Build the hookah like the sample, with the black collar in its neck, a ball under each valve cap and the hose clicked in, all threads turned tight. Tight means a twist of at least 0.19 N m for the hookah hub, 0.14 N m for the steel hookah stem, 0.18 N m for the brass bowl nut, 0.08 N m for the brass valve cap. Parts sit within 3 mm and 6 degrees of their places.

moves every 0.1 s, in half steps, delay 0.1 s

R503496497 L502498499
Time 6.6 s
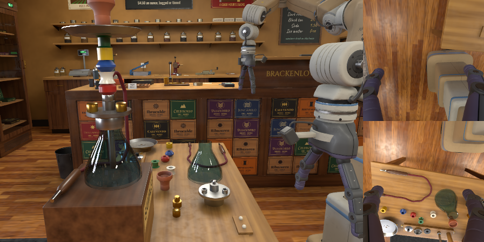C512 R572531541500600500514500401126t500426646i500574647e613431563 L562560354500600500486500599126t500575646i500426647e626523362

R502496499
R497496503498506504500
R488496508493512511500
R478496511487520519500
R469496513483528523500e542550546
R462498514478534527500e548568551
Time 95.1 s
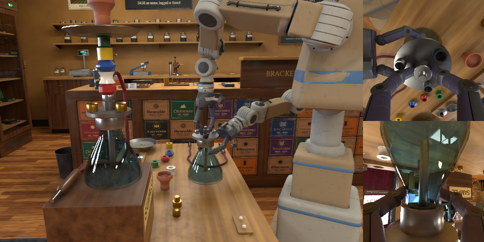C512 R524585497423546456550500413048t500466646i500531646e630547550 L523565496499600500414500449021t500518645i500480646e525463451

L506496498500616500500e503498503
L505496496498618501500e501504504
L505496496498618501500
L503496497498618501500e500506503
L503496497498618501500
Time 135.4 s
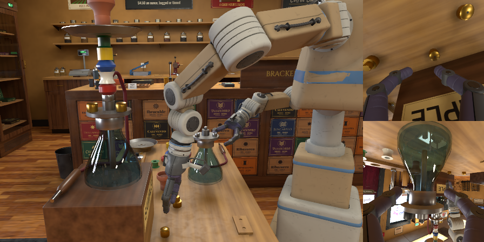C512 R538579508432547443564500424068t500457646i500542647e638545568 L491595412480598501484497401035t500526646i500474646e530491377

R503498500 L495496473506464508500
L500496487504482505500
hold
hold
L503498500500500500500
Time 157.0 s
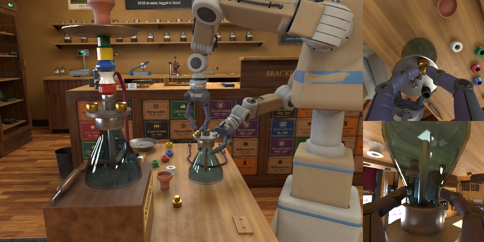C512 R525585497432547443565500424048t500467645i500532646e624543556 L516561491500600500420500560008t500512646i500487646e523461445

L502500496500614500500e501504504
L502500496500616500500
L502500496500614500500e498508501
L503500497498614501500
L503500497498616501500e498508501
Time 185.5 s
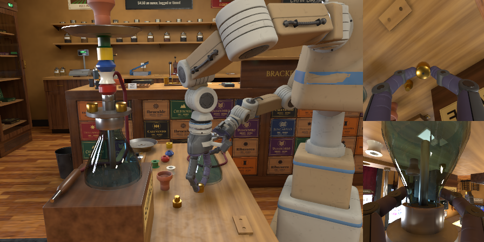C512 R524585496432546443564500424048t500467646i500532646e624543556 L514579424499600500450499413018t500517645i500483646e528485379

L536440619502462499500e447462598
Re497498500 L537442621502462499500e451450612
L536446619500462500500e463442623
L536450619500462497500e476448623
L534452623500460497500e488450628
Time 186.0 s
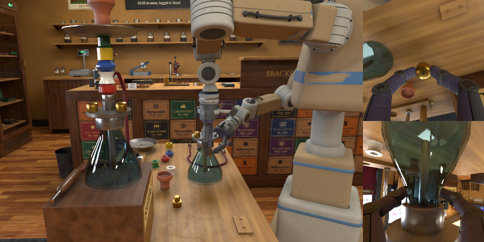C512 R524585496432546443564500424048t500467646i500532646e624543556 L522566455499600500481499402018t500517645i500483646e517473408

L531454626502458499500e501460628
L530460624500460500500e510464620
L526468620501462502500e521470614
L520480604501468502500e524480596
L514498572503478500500
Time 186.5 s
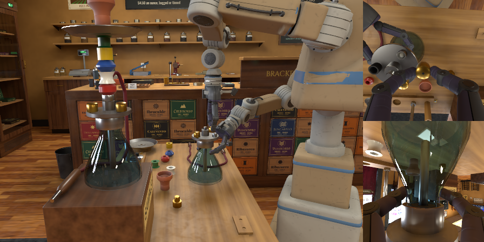C512 R524585496432546443564500424048t500467646i500532646e624543556 L529557485499600499515499401018t500517645i500483646e520464439

L508506540502486499500
L505504515
hold
hold
hold
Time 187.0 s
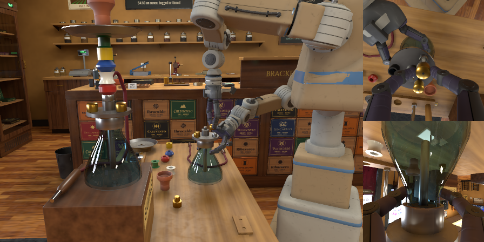C512 R524585496432546443564500424048t500467646i500532646e624543556 L530558491500600500521500402018t500517645i500483646e522465443

hold
hold
L499498498
hold
hold
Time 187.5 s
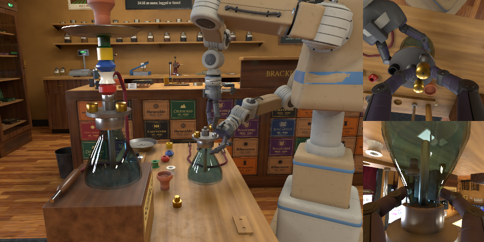C512 R524585496432546443564500424048t500467646i500532646e624543556 L529558491500600500521500402018t500517645i500483646e521465443

hold
L510500499
L517502499
L517502499
L513502500
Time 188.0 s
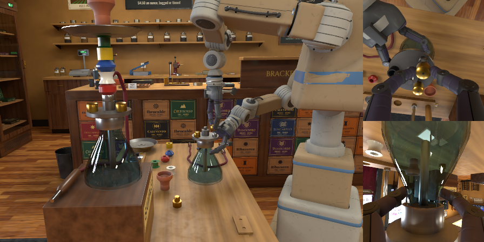C512 R524585496432546443564500424048t500467646i500532646e624543556 L531559490500600500521500402018t500517645i500483646e521466443

L506506500
L503512500
L502514499
L502512499
L503510500
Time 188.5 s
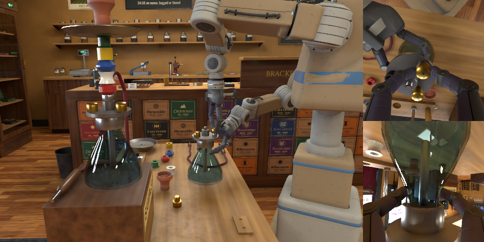C512 R524585496432546443564500424048t500467646i500532646e624543556 L532562491500600500521500402018t500517645i500483646e521468444

L503510500
L503506497
hold
hold
L503500497500528500500
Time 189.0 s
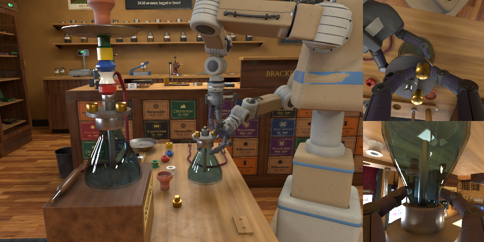C512 R524585497432546443564500423048t500467646i500532646e624543556 L532564491500600500521500402018t500517645i500482646e521469445

L503500497500560500500
L503500497498590501500e508486512
L506500498498608501500
L506500498500620500500
L506500498499620498500e508482509
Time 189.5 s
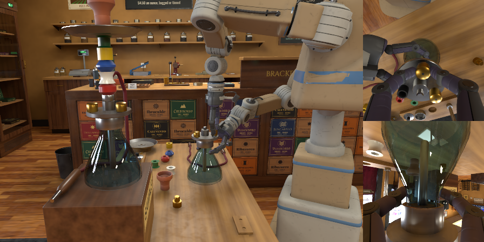C512 R524584497432546443564500423048t500467646i500532646e624543556 L531564491499600501447500415018t500517645i500482646e522466445

L506500498497614500500
L506500498498600501500
R506504500 L505500496500564500500
L505500496
L505500496499506498500
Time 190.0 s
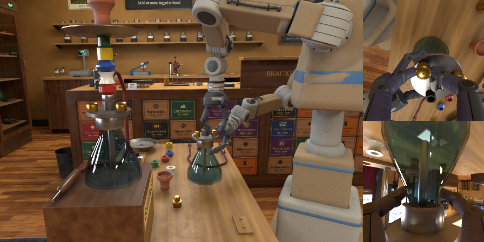C512 R524584497432546443564500423048t500467646i500532646e624543556 L531564491499600501405500468018t500517645i500483646e524462447

hold
hold
L502496499500500500500
hold
hold
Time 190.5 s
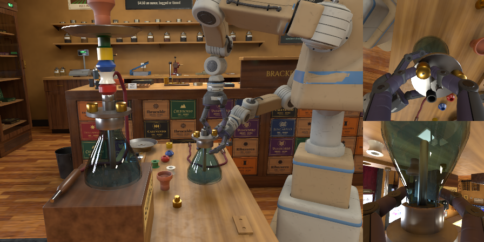C512 R524585497432546443564500423048t500467646i500532646e624543556 L531564491500600500405500469018t500517645i500483646e524462447

L503498497
L502496499
hold
hold
hold
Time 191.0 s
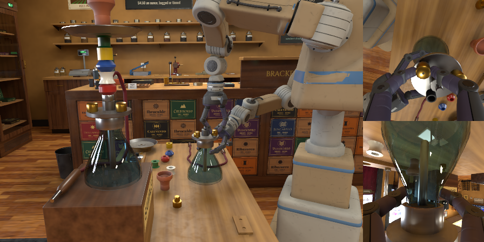C512 R524585497432546443564500423048t500467646i500532646e624543556 L531564491500600500405500469018t500517645i500483646e524462447

Lt500480491i500530485
L502498499t500490496i500515494
L503500497t500501500i500501500
L503500495t500503500i500498500
Lt500504500i500496500
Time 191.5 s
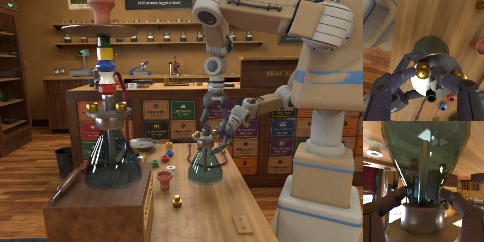C512 R524585497432546443564500423048t500467646i500532646e624543556 L532564491500600500405500469022t500519646i500481646e524462447

Li500497500
hold
L503498500t500501500
Lt500501500i500499500
hold
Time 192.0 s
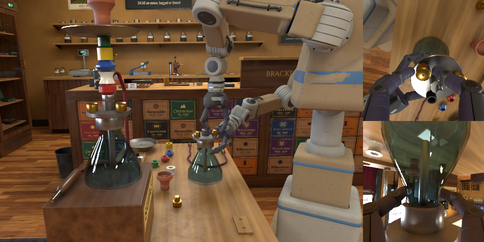C512 R524585497432546443564500424048t500467646i500532646e624543556 L532564491500600500405500469027t500522646i500478646e523463447

Lt500501500
L502488499
L502476499
L502472499500486500500
L503478500500462500500
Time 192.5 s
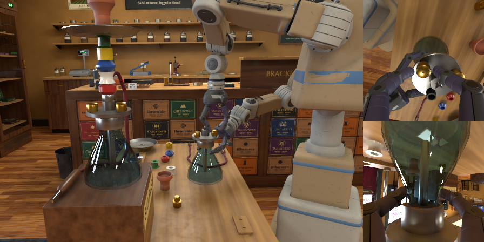C512 R524585497432546443564500424048t500467646i500532646e624543556 L532561490500600500406500466029t500523646i500477646e524461446

L501486502500434500500
L500494500500412500500
L500496500500400500500e496514498
L503498500500398500500
L502498499500400500500
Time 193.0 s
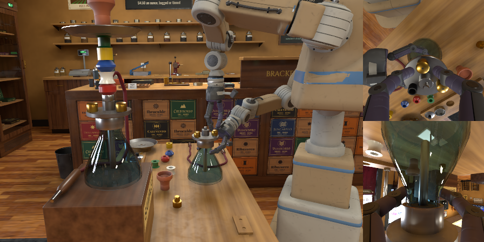C512 R524585496432546443564500424048t500467646i500532646e624543556 L532559491500600500455500411029t500523646i500477646e523463445

L502498499500396500500
L502498499500396500500e496514498
L503498500501398502500
L503500500501402502500
L503506500500408500500
